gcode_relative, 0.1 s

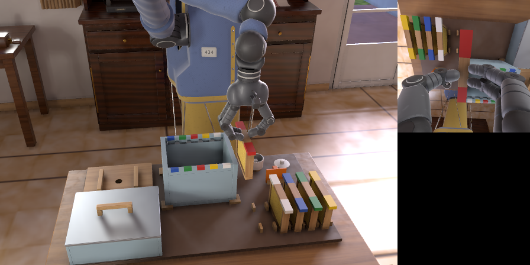R 861 -45 283, 1 0 -100, 1 -100 0, 15, tips 0 -19 159, 15 18 160, -15 18 160. Base. Camera 1803 -281 893, -84 9 -53, 11 99 -1

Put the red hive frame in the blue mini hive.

G91 G1 X-16.4 Y-16.6 Z1.6 A0.0 B0.0 C0.0 S0.0
